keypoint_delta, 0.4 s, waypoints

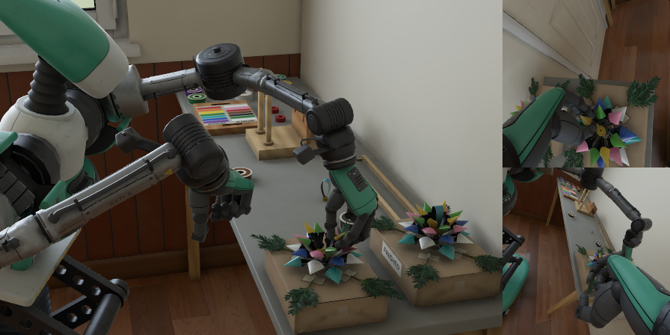R -61 519 911, -7 99 9, 35 -6 93, 13, tips 17 27 106, 17 66 108, 6 44 74, -10 40 66, -22 39 59. L 155 644 1105, -27 94 19, -78 -33 54, 7, tips 15 -35 125, 24 -57 125, 7 -58 125, -10 -40 63, -21 -39 57. Base. Camera 774, 0 42 91, 100 0 0

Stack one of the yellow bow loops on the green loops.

R500500500t500500500i500500500m500500500r500500500l500500500 L501501499493496504504502496t500504500i500496500m500496500r500500500l500500500 B500500500
